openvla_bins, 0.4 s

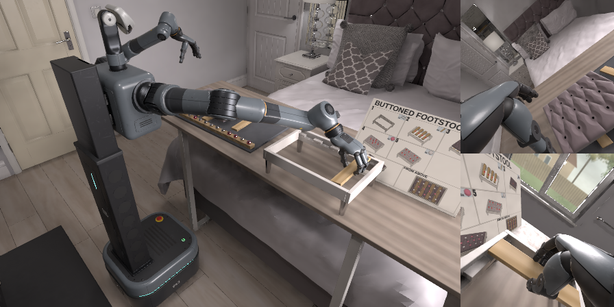R 438 44 1068, 19 84 50, 69 25 -68, 34, tips 16 22 123, 26 72 125, 6 73 124, -15 73 121. L -214 -508 1589, 2 83 56, -69 41 -59, 96, tips 17 13 122, 29 -106 123, 6 -107 125, -18 -107 121. Base. Camera 767, -2 -83 -56

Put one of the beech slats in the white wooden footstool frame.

125 131 131 130 127 129 50 128 128 128 128 128 128 128 128 128 128 128 128 128 128 128 128 128 128 255 128 128 128 128 128 128 128 128 128 128 128 128 128 128 128
